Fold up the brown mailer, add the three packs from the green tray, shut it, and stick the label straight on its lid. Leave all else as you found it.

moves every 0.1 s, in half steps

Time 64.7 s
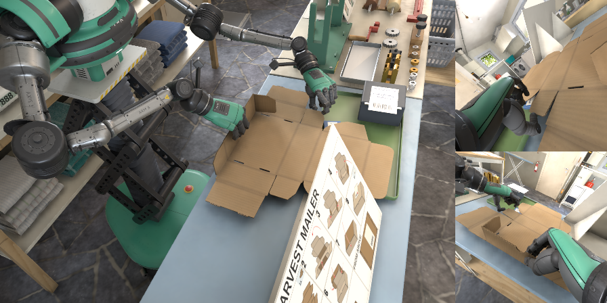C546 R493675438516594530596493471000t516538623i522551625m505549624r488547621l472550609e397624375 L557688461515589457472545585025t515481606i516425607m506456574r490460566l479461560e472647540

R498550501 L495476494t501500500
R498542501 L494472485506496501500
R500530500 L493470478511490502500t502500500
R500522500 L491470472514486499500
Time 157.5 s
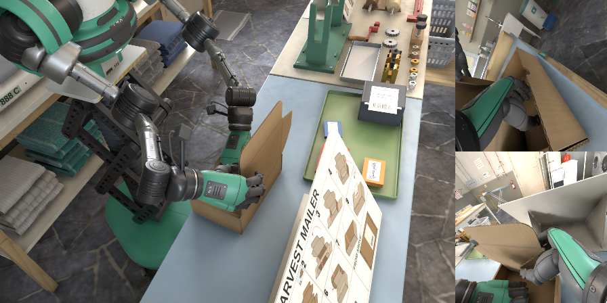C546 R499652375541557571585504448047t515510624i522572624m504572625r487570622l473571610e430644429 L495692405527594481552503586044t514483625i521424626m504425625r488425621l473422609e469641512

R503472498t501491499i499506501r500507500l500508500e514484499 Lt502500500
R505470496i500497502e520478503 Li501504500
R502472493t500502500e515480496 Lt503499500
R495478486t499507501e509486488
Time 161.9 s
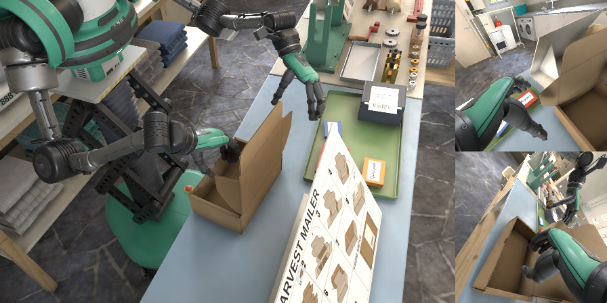C546 R481665393524596488561494579043t515518624i521575625m504575625r487576622l473578609e385655397 L533656428475590464424505564096t515512623i521395624m504394625r487393622l472395602e478638528

R509582508484484495500e486516521 L563552447497480510500
R514572499 L558546454497482510500
R516564491 L551542459499484508500
R516564491 L532528473498490504500
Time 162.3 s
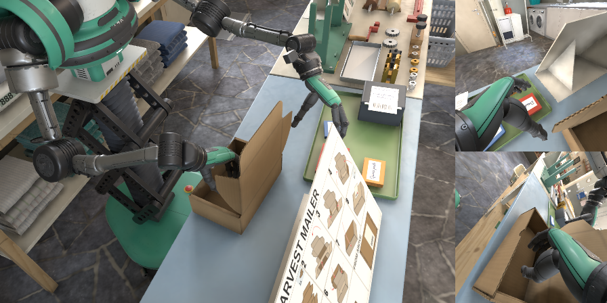C546 R484682393527595483555499584043t515518624i521575625m504575625r487576622l473578609e383657401 L545666418471587459416498554096t515512623i521395624m504394625r487393622l472395602e478627511

R516566491 L513510490499494498500
R511554494
R504536499499500498500
R497524500 L500500500
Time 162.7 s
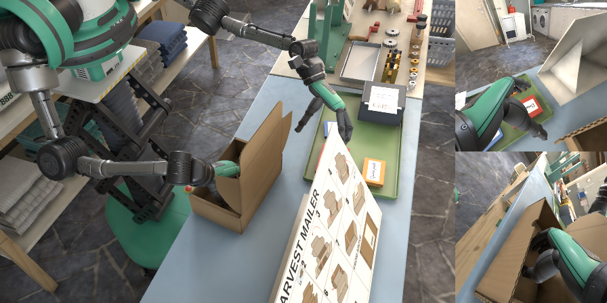C546 R487692392528595484555498584042t515518624i521574625m504575625r487576622l473578609e385658402 L547667417473586458414498552096t515512623i521395624m504394625r487393622l472395602e478625509

R498524497
Rt501501501
Ri502503502
hold
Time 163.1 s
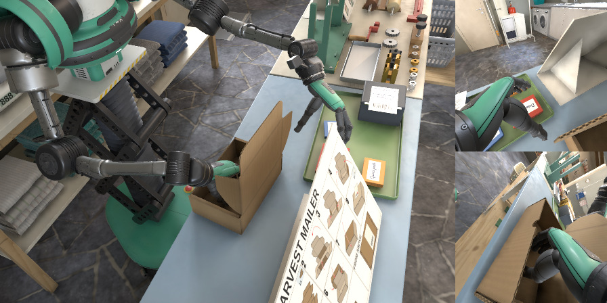C546 R487692392529594483555498583041t515518624i520574625m504575625r487576622l473578609e384658402 L546667417473587458414499552096t515512623i521395624m504394625r487393622l472395602e478625509

hold
L505502496
Rt501500500i502504501 L508504494
hold
hold
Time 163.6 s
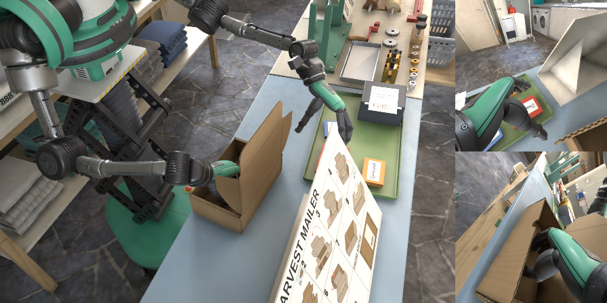C546 R487692392529594484555497583041t515519625i521574625m504575625r487576622l473578609e384658402 L547667416473587458414499552096t515512623i521395624m504394625r487393622l472395602e478624508

Ri502505501
hold
L501500494
R499522498 L488492481e505498506
R499518498i503506501 L475488474500500500500e505504514
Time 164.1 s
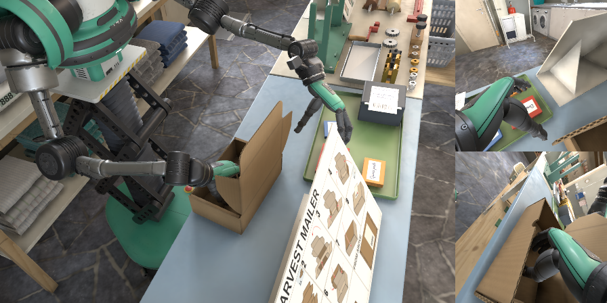C546 R487692392529594484555497583041t515519624i521574625m504575625r487576622l473578609e384658402 L545666415473587458414499552096t515512623i521395624m504394625r487393622l472395602e478624508

Rt501499500 L467492490
L462498509
L465498514497500502500
L468498511492500506500
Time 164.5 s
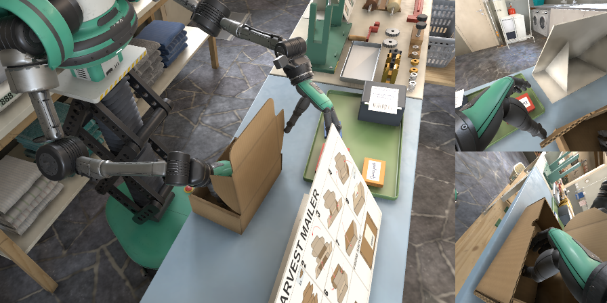C546 R487692392529594484555497583041t516519624i522574625m504575625r487576622l473578609e384658402 L538665415474586457414499551096t514509624i521395624m504394625r487393622l472395602e478631516

Ri501506501 L469498506490502507500t501504499
Rt500499500 L468496501489502508500
L469492496484500512500t503507498
Rt499498500i501507501 L471490492482500513500t503507498
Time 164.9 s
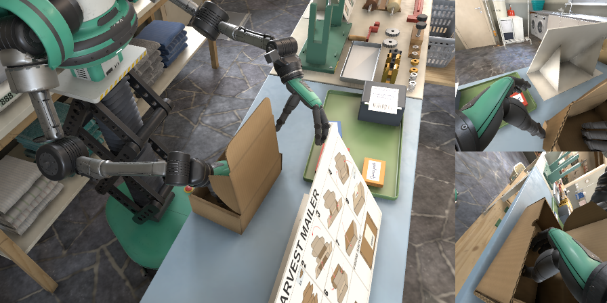C546 R487692392529594484555497584041t515519624i521574625m504575625r487576622l473578609e384658402 L531663416469580449414499551096t513509624i521395624m504394625r487393622l472395602e476638522

L474488482480500513500t504507498
L479486476480498513500t505506498
L481484472480500513500
L487484470481500512500
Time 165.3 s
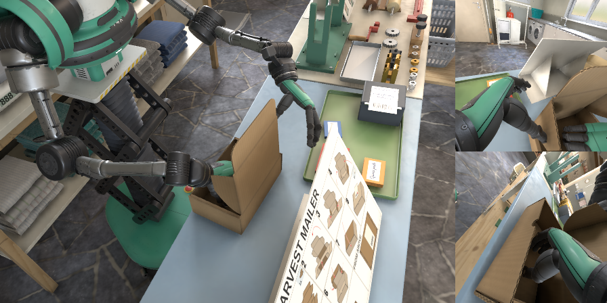C546 R487692392529594484555497584043t515517624i521575625m504575625r487576622l473578609e384658402 L525660411462568438415499552096t514516622i521395624m504394625r487393622l472395602e473641522

Rt500500501i501508501 L494486472486498511500t505500500
L496486475489498508500t505499501
L498492484t505498501
R500518500t501500500 Lt504497502
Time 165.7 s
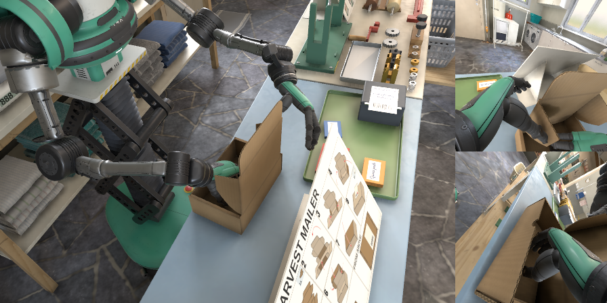C546 R486692392529594484555498583042t514518625i521575625m504575625r487576622l473578609e384658402 L524656406458561432415499552096t515516622i521395624m504394625r487393622l472395602e472641519

Lt504497501
Rt501500499i502508501 Lt503497501
Lt503496501
L502500496497500502500t500492502i500510501m500506500r500506500l500504502
